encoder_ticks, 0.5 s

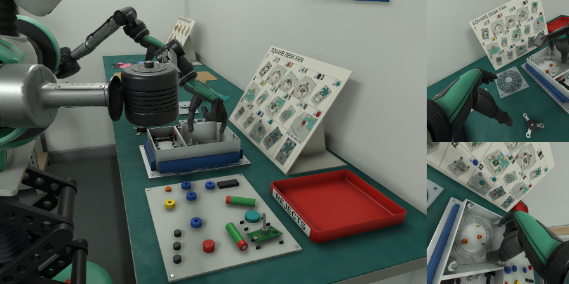R joints 103 20 -88 99 55 -108 88, 540 -44 86, -10 -21 -97, 94 -35 -2, 48, tips 15 2 125, 15 87 124, 7 43 74, -10 40 66, -21 39 60. L joints 37 68 0 128 79 -83 40, 470 244 170, -3 -30 -95, -100 10 0, 96, tips 15 12 123, 21 -106 124, 4 -106 125, -12 -107 122, -28 -104 102. Torso joints 163. Base. Camera 288 -856 433, 29 86 -42, 95 -31 2
3224,2280,1049,3169,2674,824,3050,48,15,2,125,15,87,124,7,43,74,-10,40,66,-21,39,60,2469,2821,2050,3504,2946,1105,2508,96,15,12,123,21,-106,124,4,-106,125,-12,-107,122,-28,-104,102,163,0,0,2048

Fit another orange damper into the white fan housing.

3287,2203,954,3083,2741,798,3051,22,17,20,106,17,68,108,7,43,74,-10,40,66,-21,39,60,2472,2821,2052,3504,2948,1103,2508,96,15,12,123,21,-106,124,4,-106,125,-12,-107,122,-28,-104,102,162,0,0,2048
